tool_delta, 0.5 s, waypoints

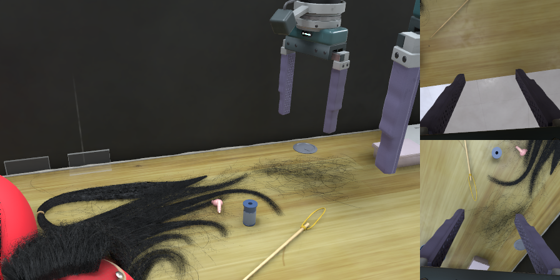R 153 252 620, 0 100 0, -62 0 79, 80. L 202 173 343, 0 100 6, 97 -2 24, 80. Camera 414, 1 43 90, 100 -1 0

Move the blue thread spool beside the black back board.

R500500509 L499500509
